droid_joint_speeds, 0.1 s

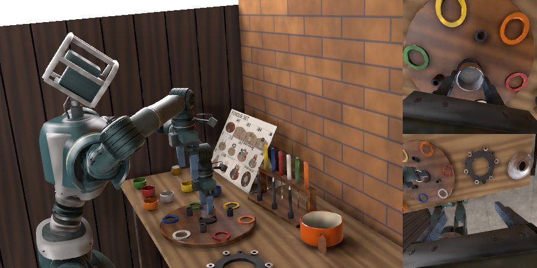R joints -5 116 33 128 -54 93 -133, 295 -294 319, 0 0 -100, 0 -100 0, 110. L joints 89 4 -103 85 -90 77 -98, 425 -52 69, 0 1 -100, 1 -100 -1, 57. Torso joints 382. Base. Camera -104 -1618 803, 31 91 -27, 94 -34 -8

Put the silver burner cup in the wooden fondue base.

[0.00, 0.00, 0.00, 0.00, 0.00, 0.00, 0.00, 0.00, -0.12, -0.01, -0.01, -0.14, 0.04, -0.04, -0.13, 0.57, 0.000, 0.000, 0.000, 0.00]
